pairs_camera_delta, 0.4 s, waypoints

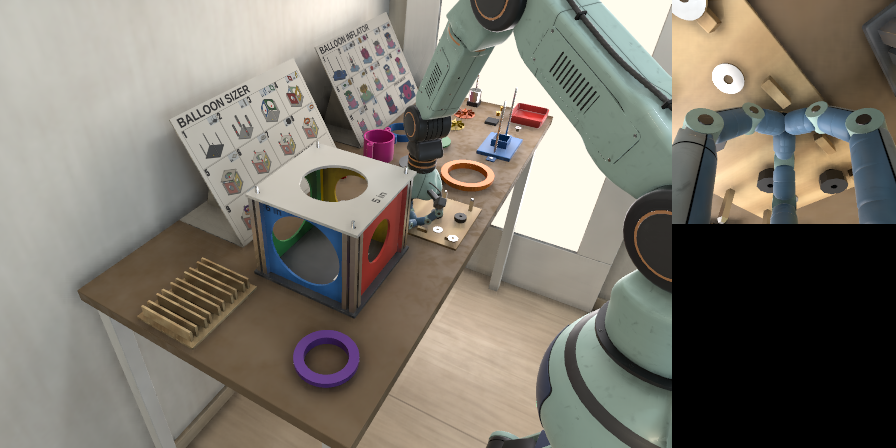R 180 -2 1130, 0 79 61, -98 -11 15, 0, tips 0 -7 134, 7 4 134, -7 4 134. Base. Camera 690, 0 -80 -60

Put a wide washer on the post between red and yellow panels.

position x=+0 y=-2 z=-1 rotation rx=+0.1 ry=+0.3 rz=+0.5 grip=+1 thumb thumb_x=+0 thumb_y=-4 thumb_z=-2 index index_x=+2 index_y=+1 index_z=-3 middle middle_x=-2 middle_y=+1 middle_z=-2 | base forward=+0 left=+0 turn_left=+0.0
